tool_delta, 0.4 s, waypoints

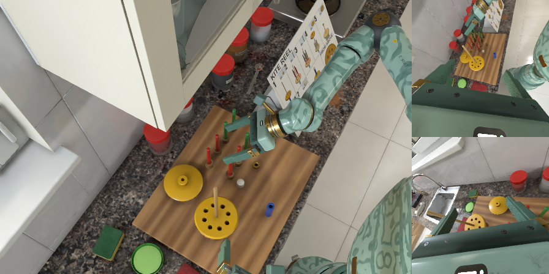R 30 974 498, -86 51 -9, 7 29 95, 110. L 61 815 158, 4 67 74, 83 39 -40, 110. Camera 1325, -3 88 47, 100 3 0

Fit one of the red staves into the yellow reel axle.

R403551488474460479500 L500500500
